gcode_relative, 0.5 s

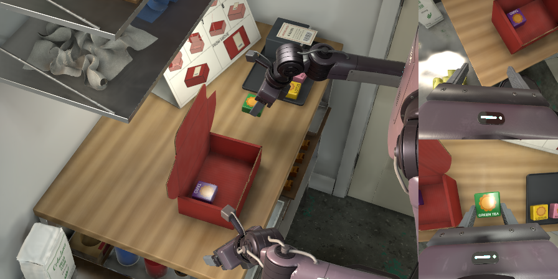R 466 -227 943, 36 -8 -93, -5 -100 6, 55. L 413 221 914, 48 -32 -82, -56 -83 -1, 89. Base. Camera 206 915 2135, 22 -62 -76, -94 -33 0

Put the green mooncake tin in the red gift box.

T1 G91 G1 X36.3 Y134.6 Z-5.0 A1.9 B2.3 C1.1 S49.3
T2 G91 G1 X0.4 Y0.2 Z-0.2
